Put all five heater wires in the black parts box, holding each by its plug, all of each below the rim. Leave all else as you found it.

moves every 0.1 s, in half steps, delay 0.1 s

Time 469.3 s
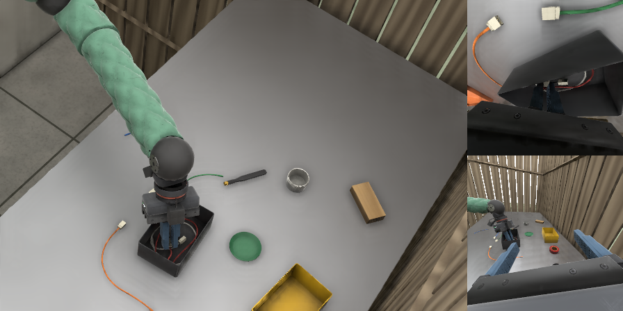C555 R490791341580507560559467426110e341819372 L519848425508590458595506531009e444794553

hold
hold
L498490501
L497478505
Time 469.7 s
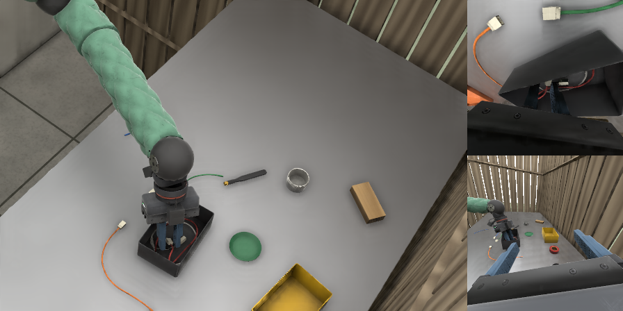C555 R490791341580507560559467426110e341819372 L519848425508590458595506531022e444794554

L495458513498496500500e503496505
L493440521498490500500e498494516
L489432528497478497508
L488438532493462494500
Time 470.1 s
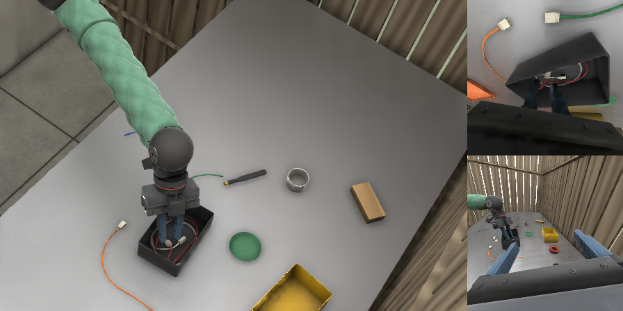C555 R490791341580507560559467426110e341819372 L518839428510590457593507536022e443792559

L486452536491446494500
L483468537490434491500
L483478537490428490500e426552499
L483482539491426486500e418564483
